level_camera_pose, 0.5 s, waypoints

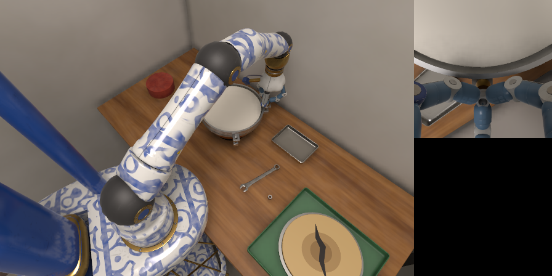R 177 748 650, -1 100 -1, 47 1 88, 8, tips 0 -12 131, 11 6 131, -11 6 132. Base. Camera 1642, -6 83 55, 100 7 0
R544687412499600499547501588008t500500500i500500500m500500500 B500500500

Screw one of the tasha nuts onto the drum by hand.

R544687413499600499600501492000t500504498i495497497m506496496
